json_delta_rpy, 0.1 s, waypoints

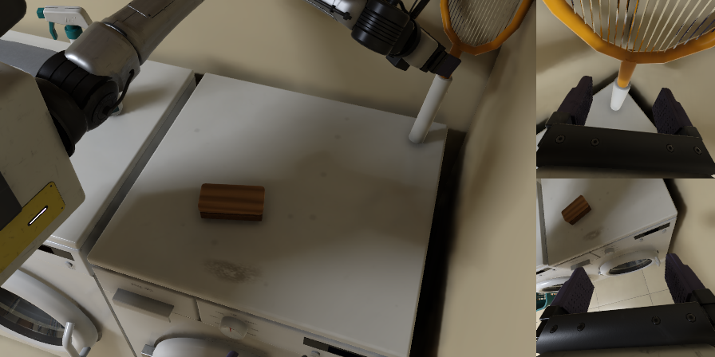R 528 -18 252, -13 76 -63, 99 4 -16, 94. L 497 674 240, 46 67 -58, 82 -57 0, 79. Base. Camera 624 -182 846, -32 56 -77, 87 49 0

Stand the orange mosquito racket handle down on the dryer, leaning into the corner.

{"right": {"position": {"x": 0.1, "y": 0.0, "z": 0.1}}, "left": {"position": {"x": -22.3, "y": -31.9, "z": 28.0}, "rotation": {"roll": -0.2, "pitch": 0.0, "yaw": 0.1}, "grip": 1.00}, "base": {"forward": 0.0, "left": -0.1, "turn_left": 0.0}}
